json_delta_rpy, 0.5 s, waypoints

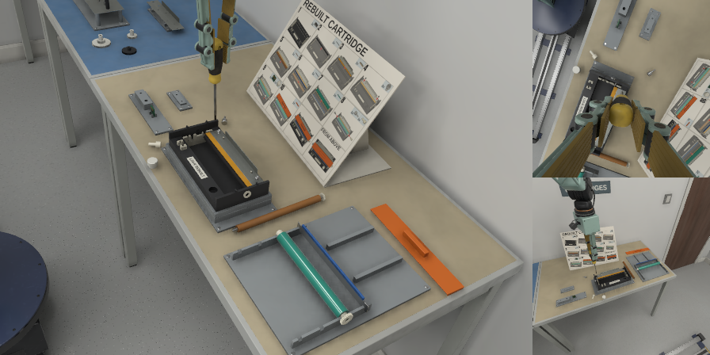R 663 -306 251, 0 0 -100, 97 26 0, 30. Base. Camera 197 -1220 818, 43 62 -66, 86 -50 8

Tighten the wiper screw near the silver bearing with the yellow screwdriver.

{"arm": {"position": {"x": 1.3, "y": -5.4, "z": -11.1}, "rotation": {"roll": 0.0, "pitch": 0.1, "yaw": 35.8}, "grip": 0.12}, "base": {"forward": 0.0, "left": 0.1, "turn_left": 0.0}}
